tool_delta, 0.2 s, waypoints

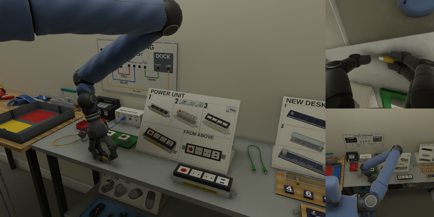R -239 578 838, 28 93 -23, -71 37 60, 41, tips 0 -33 158, 15 31 160, -15 31 160. Base. Camera 593, 0 38 92, 100 0 0

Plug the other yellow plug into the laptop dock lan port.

R500499501501500500499t500499501i500500500m500500500 B500500500
